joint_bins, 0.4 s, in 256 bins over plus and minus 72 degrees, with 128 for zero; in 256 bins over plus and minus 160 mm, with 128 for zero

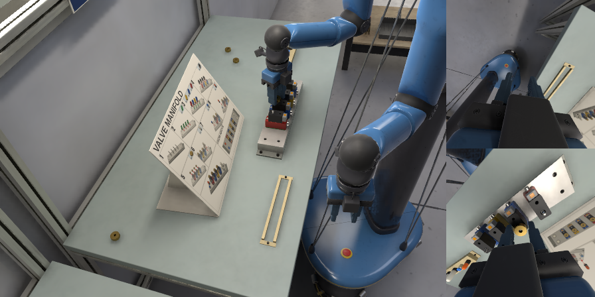R joints -25 -10 119 0 -109 -103, 337 -96 113, 0 0 -100, 79 62 0, 33. L joints 41 -11 125 0 -113 34, 284 393 140, 0 0 -100, 97 -26 0, 36. Torso joints 831. Base. Camera 564 875 953, -2 -68 -73, -99 12 -9

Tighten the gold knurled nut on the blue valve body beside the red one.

128 128 128 128 128 40 89 128 128 128 128 128 128 97 128 128 128 128
